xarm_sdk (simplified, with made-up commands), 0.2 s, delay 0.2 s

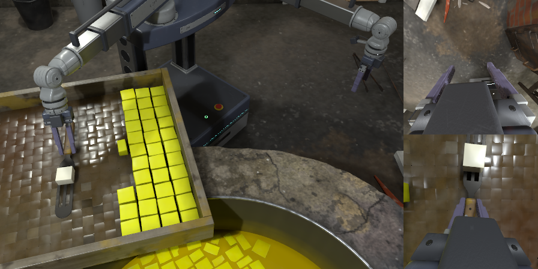R 271 -784 46, 30 -23 -93, -61 -79 0, 27. L 793 169 29, 0 0 -100, 0 -100 0, 80. Camera 1062 -1025 943, -44 49 -75, 74 68 1
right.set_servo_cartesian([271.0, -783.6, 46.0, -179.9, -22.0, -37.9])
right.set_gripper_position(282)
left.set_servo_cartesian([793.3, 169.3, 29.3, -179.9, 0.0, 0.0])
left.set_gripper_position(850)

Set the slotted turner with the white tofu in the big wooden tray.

right.set_servo_cartesian([270.5, -783.5, 45.6, -179.8, -21.5, -38.0])
right.set_gripper_position(590)
left.set_servo_cartesian([793.3, 169.5, 29.0, -180.0, 0.0, 0.0])
